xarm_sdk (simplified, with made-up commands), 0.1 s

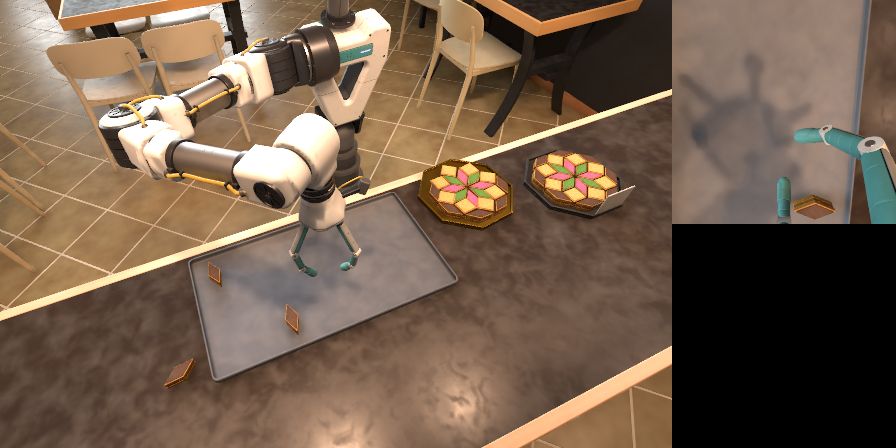R 540 -278 75, 4 9 -99, 86 -52 -1, 123, tips 0 -138 177, 17 10 199, -40 23 200. Base. Camera 950 -452 721, -59 26 -77, 44 90 -4
arm.set_servo_cartesian([540.5, -277.9, 75.2, -179.5, -5.8, 58.9])
arm.set_gripper_position(597)
arm.move_thumb(0.0, -137.8, 177.3)
arm.move_index(17.1, 9.7, 199.4)
arm.move_middle(-39.9, 23.1, 199.6)
base.move(0.0, 0.0, 0.0)

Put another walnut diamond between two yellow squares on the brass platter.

arm.set_servo_cartesian([566.2, -357.1, 67.6, -179.7, -3.8, 62.0])
arm.set_gripper_position(598)
arm.move_thumb(0.0, -137.0, 177.7)
arm.move_index(17.3, 9.7, 199.5)
arm.move_middle(-40.2, 23.3, 199.7)
base.move(0.1, -0.1, 0.0)
